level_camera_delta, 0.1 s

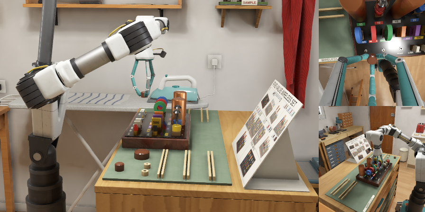R -61 364 1787, 0 100 -2, -63 -2 -77, 23, tips 0 -16 203, 15 10 203, -15 10 203. Base. Camera 527, 0 23 97, 100 -1 0

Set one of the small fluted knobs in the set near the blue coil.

R503531524501494500485t500521493i478485492m521485492 B500500500
